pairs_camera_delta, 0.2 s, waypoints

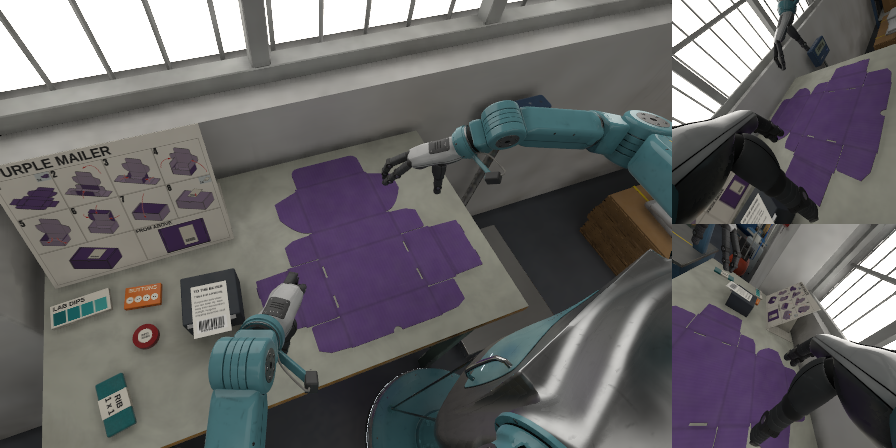R 168 -87 851, -17 51 84, -98 -19 -8, 96, tips 15 -12 123, 21 106 124, 4 106 125. L -80 169 697, -1 43 90, -20 88 -42, 96, tips 15 12 123, 21 -106 124, 4 -106 125. Base. Camera 881, 5 -52 -85

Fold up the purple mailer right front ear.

R: position x=+44 y=+11 z=+70 rotation rx=+1.8 ry=-9.4 rz=-11.2 thumb thumb_x=+0 thumb_y=+0 thumb_z=+0 | L: position x=+50 y=-21 z=+75 rotation rx=+2.0 ry=+7.9 rz=+12.5 | base forward=+0 left=+1 turn_left=+0.0
